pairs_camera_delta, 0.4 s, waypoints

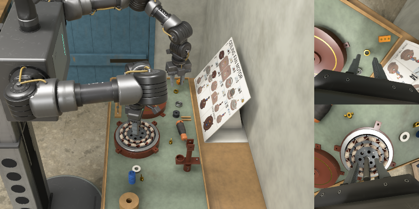R -83 91 1638, -4 73 68, -21 66 -72, 46. L 94 -102 1896, -4 73 68, 96 -17 24, 36. Base. Camera 1294, 4 -73 -69

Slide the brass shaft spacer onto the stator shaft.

R: position x=+2 y=-42 z=-47 rotation rx=+0.0 ry=+1.1 rz=+1.0 | L: position x=-3 y=+21 z=+24 rotation rx=+0.2 ry=+0.0 rz=-0.7
